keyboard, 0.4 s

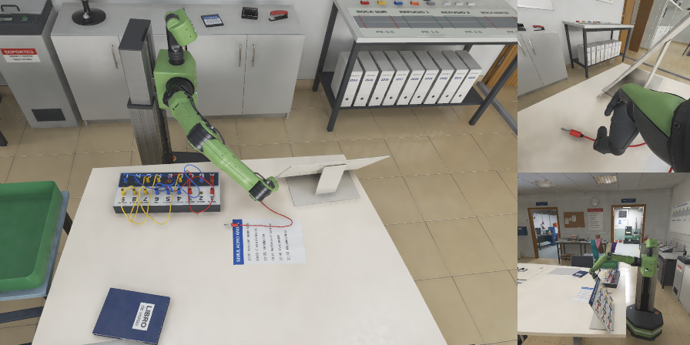R 117 1268 954, -30 89 35, 82 4 58, 13, tips 17 27 106, 17 67 108, 6 43 74, -10 40 66. Base. Camera 1358, 6 77 63, 100 -8 0

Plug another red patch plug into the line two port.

> a1 f27
